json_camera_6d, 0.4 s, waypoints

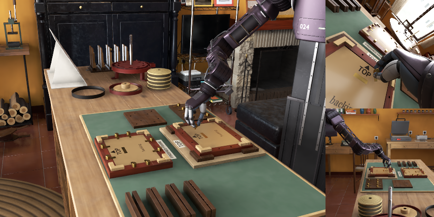R 116 53 1237, -1 94 34, -94 12 -33, 7, tips 12 28 104, 20 47 106, 5 47 105, -9 35 49, -18 35 44. Base. Camera 568, 2 -94 -35
{"arm": {"position": [0.116, 0.053, 1.237], "rotation": [0.350, 0.324, -0.879, -0.937, 0.115, -0.331], "gripper": 0.007, "thumb": [0.012, 0.028, 0.104], "index": [0.020, 0.047, 0.106], "middle": [0.005, 0.047, 0.105], "ring": [-0.009, 0.035, 0.049], "little": [-0.018, 0.035, 0.044]}, "base": [0.000, 0.000, 0.000]}

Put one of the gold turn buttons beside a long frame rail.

{"arm": {"position": [0.111, 0.068, 1.205], "rotation": [0.077, 0.344, -0.936, -0.997, 0.021, -0.074], "gripper": 0.000, "thumb": [0.013, 0.035, 0.102], "index": [0.019, 0.043, 0.104], "middle": [0.005, 0.044, 0.104], "ring": [-0.008, 0.035, 0.050], "little": [-0.018, 0.035, 0.044]}, "base": [0.000, 0.000, 0.000]}
